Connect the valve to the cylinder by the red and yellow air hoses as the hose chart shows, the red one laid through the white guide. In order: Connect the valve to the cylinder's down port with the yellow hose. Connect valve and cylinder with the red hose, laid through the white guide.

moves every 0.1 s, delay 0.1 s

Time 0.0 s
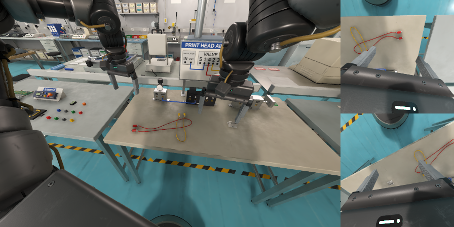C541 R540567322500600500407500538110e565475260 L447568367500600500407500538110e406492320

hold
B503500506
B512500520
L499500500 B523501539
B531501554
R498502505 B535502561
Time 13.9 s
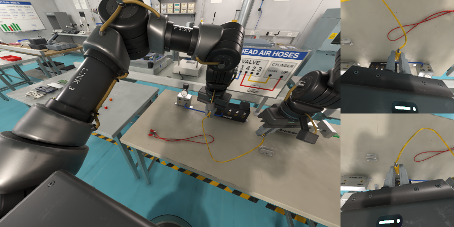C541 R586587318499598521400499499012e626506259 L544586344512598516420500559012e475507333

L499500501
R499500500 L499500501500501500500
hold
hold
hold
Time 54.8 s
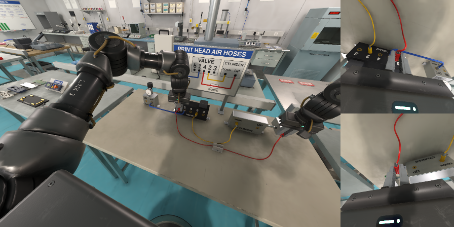C541 R626606339511597522409500542012e630526268 L517606381507597522405500531012e459524346

R481533528498496501500 L532534507498504501500
R491542521499497501500 L521542509
R498541514499497501500 L511541508499503500500
R499534509 L507533506499502500500
R499519505 L503519503
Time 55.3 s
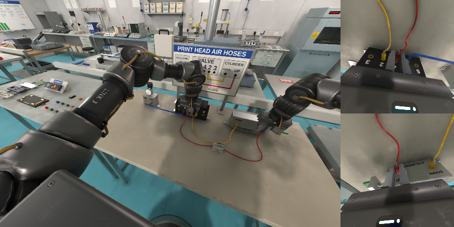C541 R619621350508598519407500537012e623537279 L529622384507598519407500536012e472537345

hold
hold
hold
hold
R504500503 L500500506
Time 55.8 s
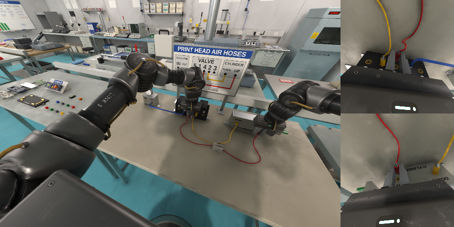C541 R619625351508598520407500536012e623539280 L530625385507598519407500536012e473538346

R508500507 L500500511
R510500509 L500500514
R508500509 L501500512
R505499508 L502500510
R504499508 L503500508
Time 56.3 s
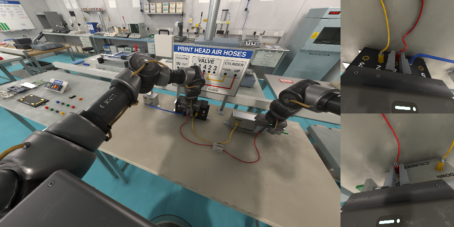C541 R623625354508598519407500536012e620540282 L530625389507598518407500536012e476540344

R503499509 L503500509
R504500511501500499500 L504500511501500500500
R507500515502500499500 L506500515502500499500
R508501518503500498500 L507501518
R509501522504500498500 L508501521504500498500
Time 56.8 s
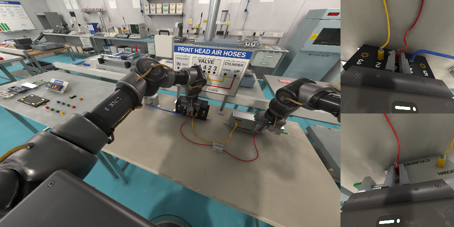C541 R624625358507598518407500536012e616542287 L532625393507598517407500536012e482543344

R510501522 L508501522
R510501522505500498500 L508501522
R509501521 L508501521
R507501514504500498500 L506501515
R504501507503500499500 L503501508503500499500
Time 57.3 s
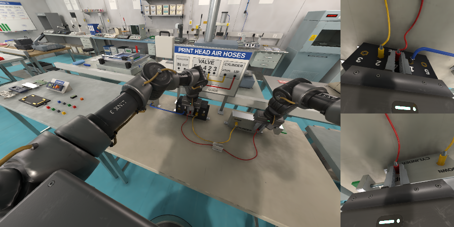C541 R625625361508598519407500536013e614544290 L533625396507598517407500536013e485544344

R501501501502500499500e513489489 L500501502502500499500
R499501496501500500500 L498500497501500499500
R499501496 L498500496500500500500
hold
L498500497
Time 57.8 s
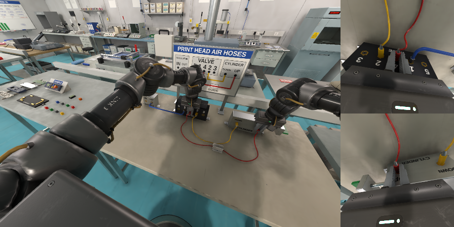C541 R624625357508598520407500536012e618540283 L531625392507598518407500537012e478541343

hold
hold
R499501496499500500520 L498500496499500500516
hold
hold
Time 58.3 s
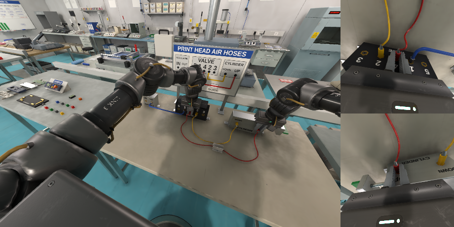C541 R624624357508598520407500536012e617540283 L531625392508598519407500537012e478541343

L498500496
hold
hold
hold
hold
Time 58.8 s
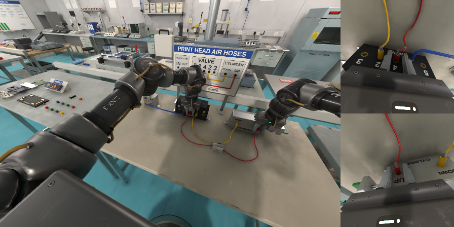C541 R623625357508598520407500536032e618540284 L531625392507598518407500537028e478541344

hold
R500499500
R499493498 L500494499
R499482496 L499484498
R497469492 L504478496
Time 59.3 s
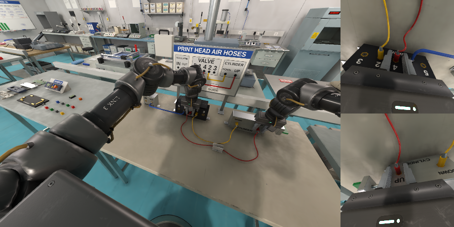C541 R623624356508598519407500536032e618538283 L531624392507598518407500537028e478540344

R494458486 L513480493
R490451477500500500538 L522487490501500500500
R488449468 L526495490
R488453466e516466470 L522500492
R489462471e510469475 L513502496
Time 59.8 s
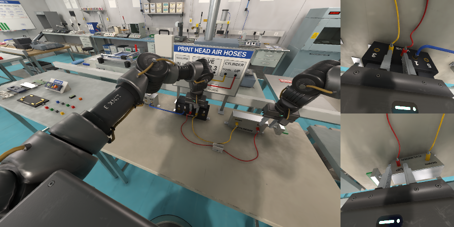C541 R620605348508598520407500536035e623527275 L537617389507598519407500536028e483537341

R492476481e504477483
R495489490
hold
R500500500
hold
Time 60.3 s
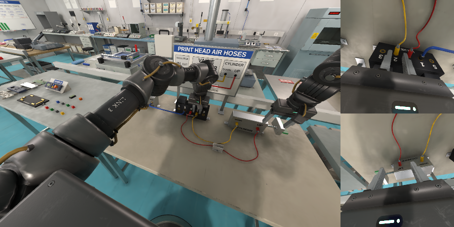C541 R617595340508598519407500536070e626518268 L541618388507598519407500536028e487538339

hold
hold
L499499500
hold
hold
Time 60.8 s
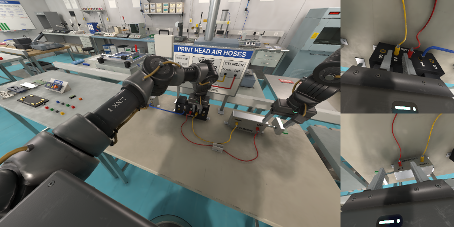C541 R617595340508598519407500536070e626518268 L541618388507598519407500536028e487538339

hold
L500507500
L500515501
L500521502
L501520502
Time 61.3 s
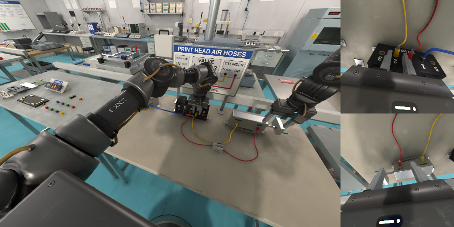C541 R617595340508598519407500536070e626518268 L541622388507598519407500536028e487541339

L501513501
L500505500500500500472
L500500500
hold
hold
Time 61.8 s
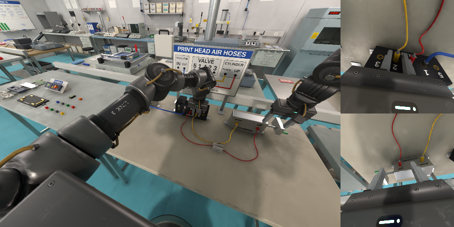C541 R617595340508598519407500536070e626518268 L541625389507598518407500537014e488544339

hold
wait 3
L501500504501500500500
L503500508502500499500
L504500512
L505501516503499499500
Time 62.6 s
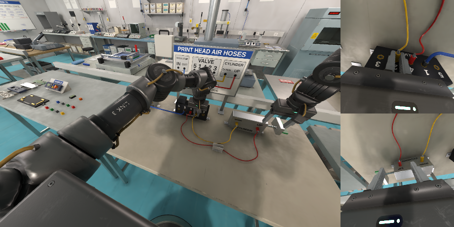C541 R617594340508598519407500536070e626518269 L541625389507598518407500537012e490545339

L505501517
hold
L505501516504500498500
hold
hold
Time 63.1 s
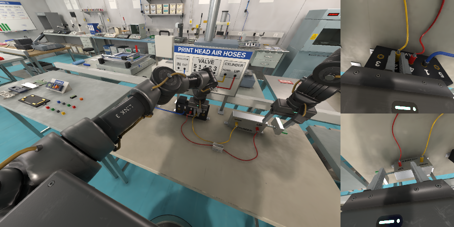C541 R617594341508598520407500536070e626518270 L542625391507598518407500536012e493546339

hold
L503501511503500498500
L501500507502500499500
R501503504 L500500502
L498500499501500500500
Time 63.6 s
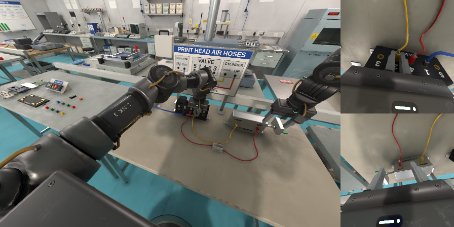C541 R617595340508598519407500536070e626518268 L541625389507598518407500536012e490545339

L499500498500500500500
hold
L499500498
hold
hold
L499500498500500500516
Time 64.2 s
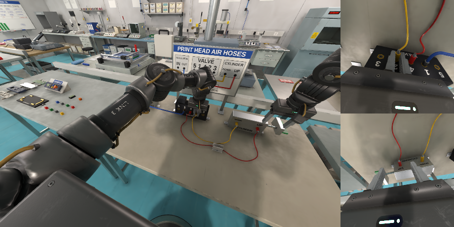C541 R617595340508598519407500536070e626518268 L541625389507598519407500536012e488544339

hold
hold
L499499499
hold
hold
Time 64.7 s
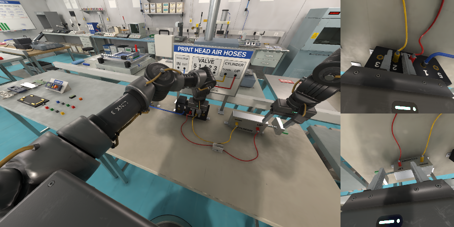C541 R617595340508598519407500536070e626518268 L541625389507598519407500536028e488544340

L500493499
L499482496
L497469492
L494459486
L491452478500500500540e477462503
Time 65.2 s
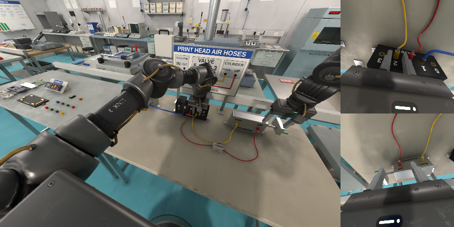C541 R617595340508598519407500536070e626518268 L540620387507598519407500536028e486540340

L487448468500500500540e471453501
L486453466499500500539e472453497
L487462470e478461495
L491476480e487475495
L496489491
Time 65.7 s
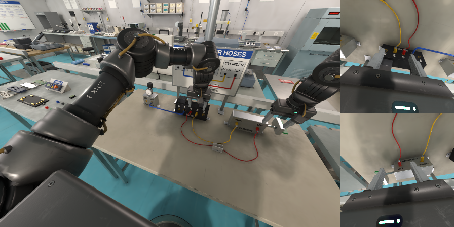C541 R617595340508598519407500536070e626518268 L535597374508598519407500536070e473518340

hold
hold
hold
L500500499
hold
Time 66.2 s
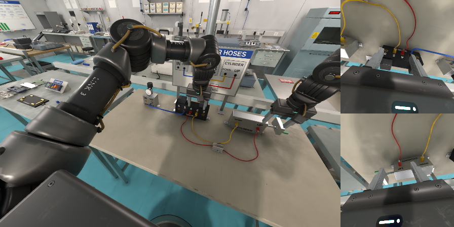C541 R617595340508598519407500536070e626518268 L534595372507598518407500536070e472517339

hold
L501500499
hold
hold
hold
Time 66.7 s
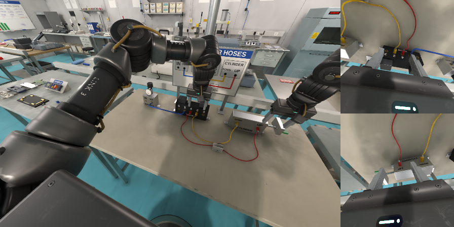C541 R617595340508598519407500536070e626518268 L535595372507598518407500536070e473517339

hold
hold
hold
hold
hold
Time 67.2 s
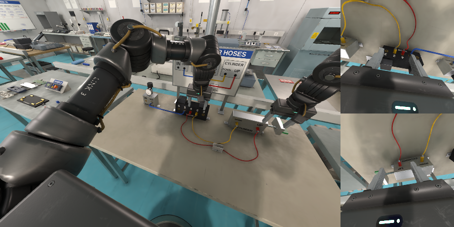C541 R617595340508598519407500536070e626518268 L535595372507598518407500536070e473517339

hold
hold
hold
hold
hold
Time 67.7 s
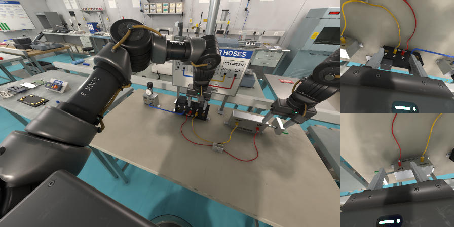C541 R617595340508598519407500536070e626518268 L535595372507598518407500536070e473517339

done
